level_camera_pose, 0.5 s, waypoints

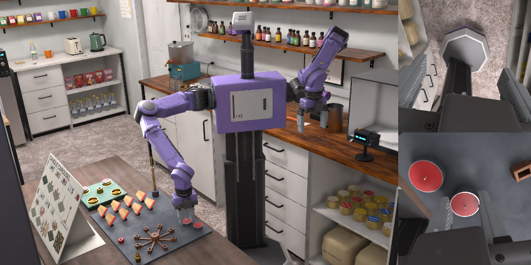R -114 953 1404, 0 100 0, -95 0 -31, 36. L 414 630 1529, 0 100 0, -94 0 -34, 94. Base. Camera 987, -2 38 93, 100 7 0
R472738601500600500405500469036 L603657632500600500406500466094 B500500500

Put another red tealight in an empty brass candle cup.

R469723603500600500405500469032 L603657632500600500406500467094
